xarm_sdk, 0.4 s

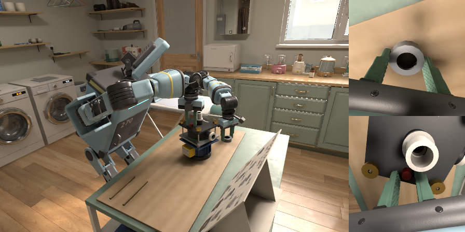R 511 -30 204, 0 0 -100, 99 15 0, 25. L 611 215 30, 0 1 -100, -49 -87 -1, 53. Base. Camera 931 -845 633, -49 78 -39, 86 52 -5
right.set_servo_cartesian([510.8, -30.0, 203.7, -179.9, 0.2, 98.9])
right.set_gripper_position(191)
left.set_servo_cartesian([610.6, 214.6, 30.4, -179.3, 0.4, -29.4])
left.set_gripper_position(409)
base.move(0.0, 0.0, 0.0)

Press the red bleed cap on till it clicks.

right.set_servo_cartesian([510.0, -31.3, 216.0, -179.9, 0.2, 98.9])
right.set_gripper_position(197)
left.set_servo_cartesian([610.5, 214.6, 41.8, -179.3, 0.4, -28.4])
left.set_gripper_position(346)
base.move(-0.1, -0.2, 0.0)
